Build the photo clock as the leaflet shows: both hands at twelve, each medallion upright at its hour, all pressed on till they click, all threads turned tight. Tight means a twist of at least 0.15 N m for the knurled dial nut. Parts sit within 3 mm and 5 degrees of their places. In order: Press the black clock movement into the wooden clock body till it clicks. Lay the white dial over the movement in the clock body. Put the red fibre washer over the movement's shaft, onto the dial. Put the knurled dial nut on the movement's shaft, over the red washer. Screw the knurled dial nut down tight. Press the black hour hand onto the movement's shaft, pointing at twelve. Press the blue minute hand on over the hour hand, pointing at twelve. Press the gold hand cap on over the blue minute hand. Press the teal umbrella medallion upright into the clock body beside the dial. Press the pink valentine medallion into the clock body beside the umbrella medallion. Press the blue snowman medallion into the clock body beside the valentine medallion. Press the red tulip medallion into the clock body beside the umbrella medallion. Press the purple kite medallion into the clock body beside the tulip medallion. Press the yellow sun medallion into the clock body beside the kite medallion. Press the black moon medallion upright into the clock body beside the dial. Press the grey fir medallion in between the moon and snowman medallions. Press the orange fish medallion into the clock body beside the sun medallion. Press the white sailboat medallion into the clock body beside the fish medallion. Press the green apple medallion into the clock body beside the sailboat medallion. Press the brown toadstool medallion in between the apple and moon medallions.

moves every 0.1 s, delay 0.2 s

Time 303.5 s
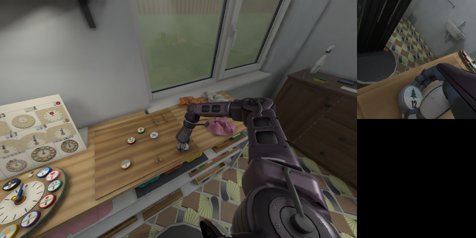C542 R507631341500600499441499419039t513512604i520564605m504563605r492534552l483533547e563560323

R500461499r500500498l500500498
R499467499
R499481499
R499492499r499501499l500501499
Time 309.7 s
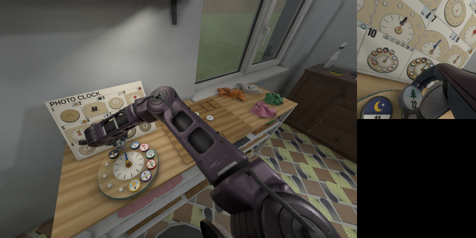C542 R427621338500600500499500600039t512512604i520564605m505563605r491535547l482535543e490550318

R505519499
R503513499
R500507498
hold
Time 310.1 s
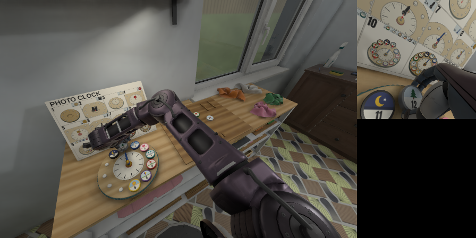C542 R429627337500600500500500600039t512512604i520564605m505563605r491535547l482535543e490554318

hold
hold
R500500499t501511498i499494499m500495499
R500501499t500499500i500499500m500499500
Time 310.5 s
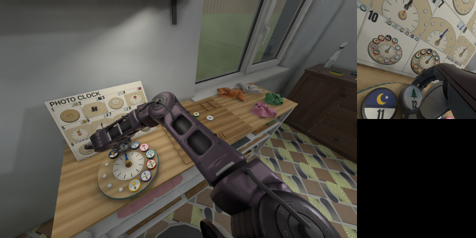C542 R429628337500600500500500600039t512512604i520564605m505564605r491535547l482535543e490554318

Rt500498500i500502500m500502500
R500499499t500496500i500504500m500504500
R500491498t500496500i500505500m500505500
R500484497t500497500i500503500
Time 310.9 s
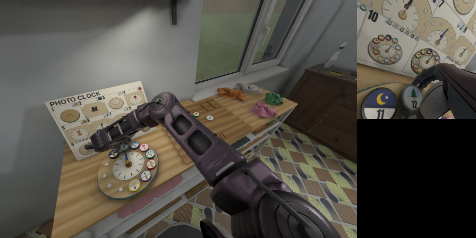C542 R429629337500600500500500600044t512510604i521566605m505566605r491535547l482535543e490554318

R500485492t500499500i500502500r500500501l500499502e498487499
R500493485t500501500r500499505l500499503e494488496
R499499479i499501500l501498503e490488493
R499502479r500499503l501499504e492492494
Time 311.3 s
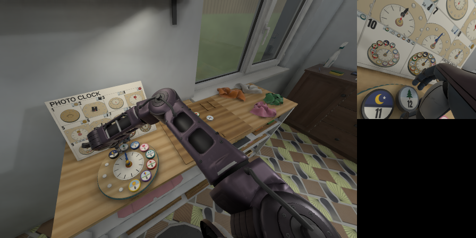C542 R429624335499600500500500600050t512507604i521570605m505570605r492535549l482534545e490550318

R499505486r500500502e494499496
R500509494r500500502l500500503e497504498
R500511499
R500513499r500500502
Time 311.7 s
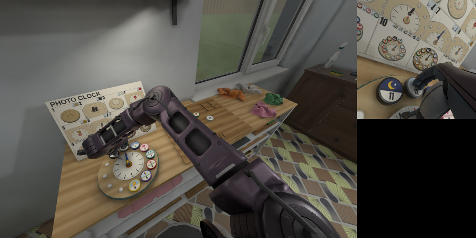C542 R429626330499600500500500600049t512508604i520570605m505569605r492534553l482533548e488549316

R500514499m500501501l500500501
R500511499498500499500
R500503499m500501502
R500494499
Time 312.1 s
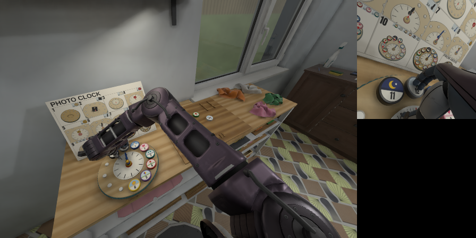C542 R428626330499600503501497600049t512508604i520570605m505570604r492534555l482533550e486550317

R500486500i501500501m500501502
R500480500e503483500
R501484498i500499500m500500499e499485498
Rm500499499
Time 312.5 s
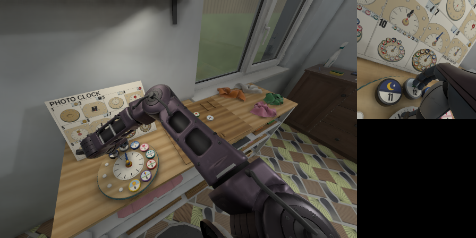C542 R429621330500600500501500600050t512508604i520571606m505571606r492534555l482533550e488546316

hold
hold
hold
hold
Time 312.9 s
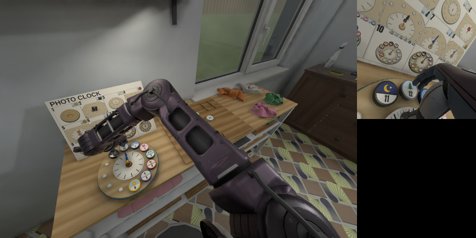C542 R429620329500600500501500600049t512508604i520570605m505570605r492534555l482533550e488544316

R503489500500498500500t500493500i500508500m500507500
R508481501500495500500
R524483506500491500500i500506500
R541494510500488500500e542484519
R557504515500485500500e556487522
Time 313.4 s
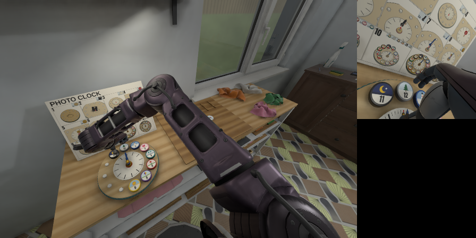C542 R433615330500600500494500600062t512502604i520577606m505577605r492534555l482533550e494539318

R565509516500482500500e568493522
R568510516499480500500e584509522
R569508516499479500500e597524516
R570506516500479500500e605533504
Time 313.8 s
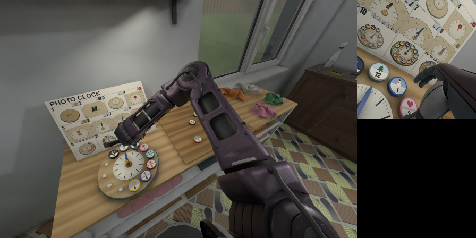C542 R456618337500600500471500596063t512501604i520577606m505577605r492534555l482533550e519537327

R571504517500479499500e604531489
R571503517500478499500e597522476
R570504517500478499500e587517466
R570506517500478500500e576517459
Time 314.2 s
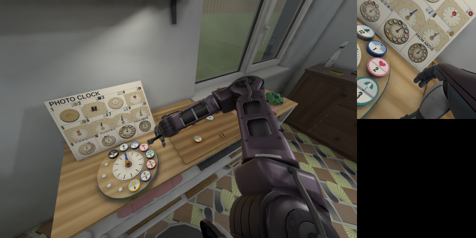C542 R483620343500600499445501583063t512501604i520577606m505577605r492534555l482533550e558548324

R570507518500479500500e565517456
R567508517500479500500e550514459
R561508515501480500500e536510467
R548506512501484500500e522505477
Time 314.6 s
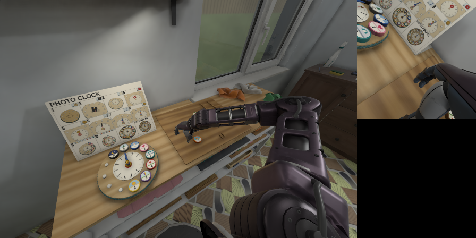C542 R510623350500600499424500564063t512501604i520577606m505577605r492534555l482533550e584554309

R532504508501489500500
R516502504500494499500
hold
hold
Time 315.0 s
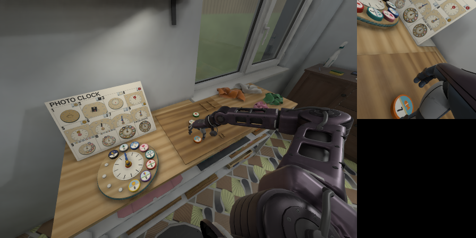C542 R525625354499600500414499551063t512501604i520577606m505577605r492534555l482533550e590556302

hold
hold
R499500499
R499501499
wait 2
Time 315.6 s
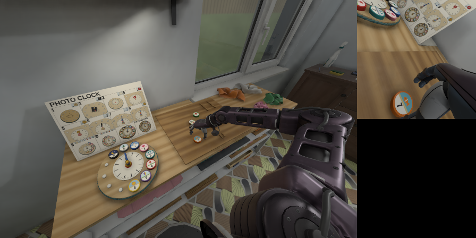C542 R525625354500600500414500551063t512501604i520577606m505577605r492534555l482533550e590556302

hold
R499509500t500506500i500496500m500495500
R499518500500499500500
R499521500i500496500m500495500
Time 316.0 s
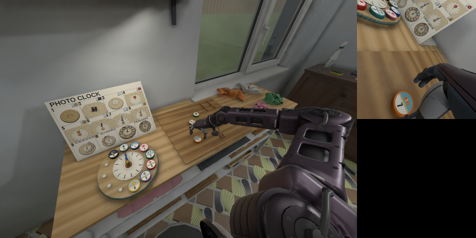C542 R525625354500600500414500551063t512501604i520577606m505577605r492534555l482533550e590556302

R500518499t500505500i500496500m500495500
R499511499t500505500i500496500m500495500
Ri500496500m500495500
R499500499t500504500i500495500m500495500
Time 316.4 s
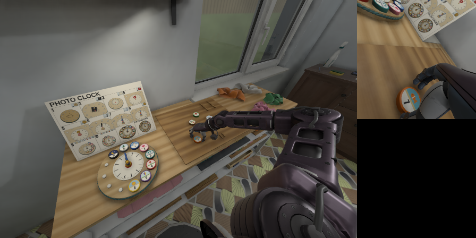C542 R525633354500600500413500550048t512509604i520571606m505569605r492534555l482533550e588557305

Rt500504500i500495500m500495500
Rt500504500i500495500m500495500
Rt500499500i500498500m501500500
Rt501508499i500497499m500497499l500500499
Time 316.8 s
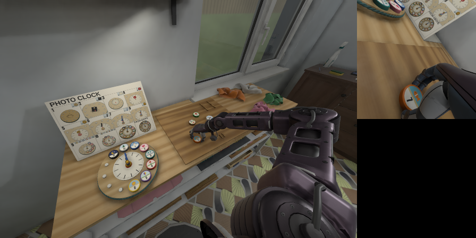C542 R525633355500600500413500550042t512511605i520566606m505566605r492534555l482533550e588557305

Rt501517498i499493499m500493498r500500498l500500498
Rt502523495i499490498m500490497l501500498
R499498499t502521496r500500498l501500498
R499491499t502522495i499488498m500488497r500500498l501501498
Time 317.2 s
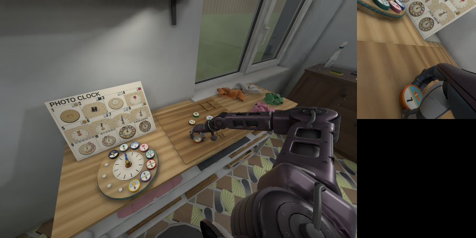C542 R525633354500600500413500550040t512513604i520566605m505565605r492534554l482533548e588557305

R499482499r500500498
R499474499r500500498l500500498
R499472500
R500481499r500500498l500500498
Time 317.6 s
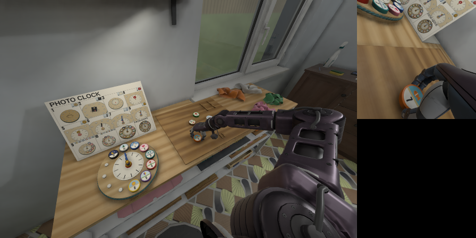C542 R525628354500600500414500550039t513513604i521565605m505565605r492534551l482534546e589556303

hold
R499498499
Rr500501498l500501498
hold
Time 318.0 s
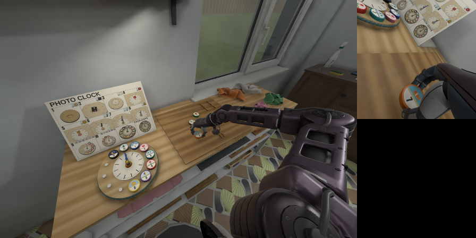C542 R525623354500600500413500550039t513514604i521565605m505565605r492534549l482534544e591556301

hold
R489499492
R478497483499500500500r500501499
R463495472
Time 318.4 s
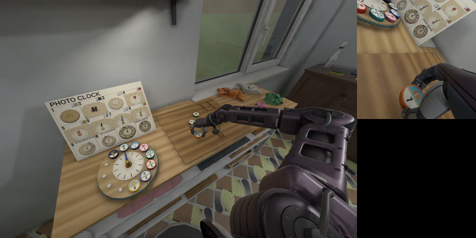C542 R524623354500600500414500550039t513514604i521565605m505565605r492535548l482535543e590556302

R452494464499500501500
R445495458498500501500
R444496456
R443496456498500501500
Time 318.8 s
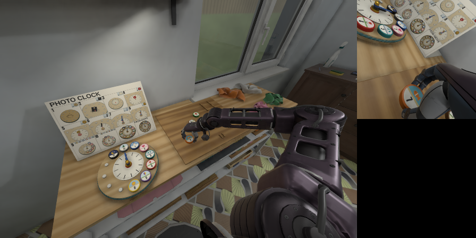C542 R505621339499600498413501550039t513514604i521565605m505565605r492536547l482535543e586555307

R443497456498501501500e459501532
R443498456498501501500e452502533
R443499456498501502500e443507531
R443500456498500502500e438510528
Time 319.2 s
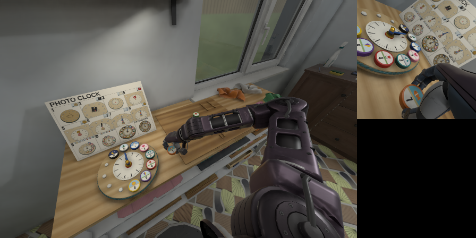C542 R486620324499600496414501550039t513514604i521565605m505565605r492536547l482535543e570556319

R444501457498500502500
R444502456498500501500
R443503456498501501500
R445504457498501501500e424516502
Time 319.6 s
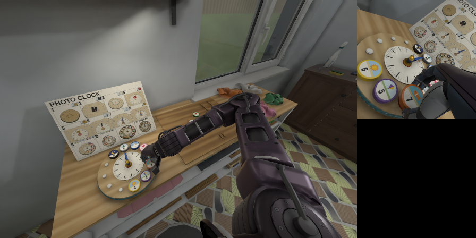C542 R464620307497600493414501551039t513514604i521565605m505565605r492536547l482535543e545561328

R449505459e430514496
R460504468499500501500e446508493
R473503478e463503493
R486501489e480497496
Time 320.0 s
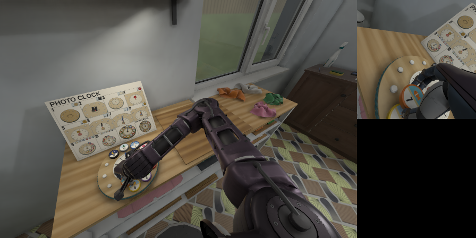C542 R445622292497600491414502551038t513514604i521565605m505565605r492536547l482535543e518566328

R495500495
hold
hold
hold
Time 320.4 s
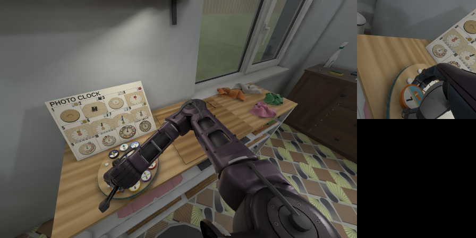C542 R441622289496599491414501551038t513514604i521565605m505565605r492536547l482535543e512565327

R502508499498499501500
R503515499
R503517500498499501500
R501513500
R500507499
